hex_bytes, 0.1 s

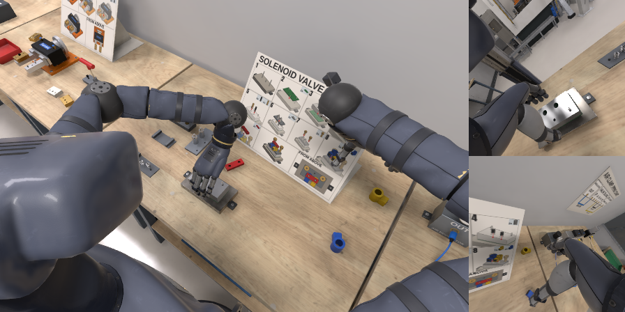R 275 548 401, 0 100 0, 100 0 7, 96, tips 15 -12 123, 21 106 124, 4 106 125, -13 107 122, -28 104 102. L -98 732 477, -2 100 2, 63 0 78, 74, tips 15 -2 125, 21 -91 126, 4 -91 126, -13 -92 122, -27 -93 108. Base. Camera 799, -2 79 61, 100 3 0

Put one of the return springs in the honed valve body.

80080080080080080000080080080080080080080080080080080080080080080081D80E785801805726395800800800800800800800800800800800800800800800800800800
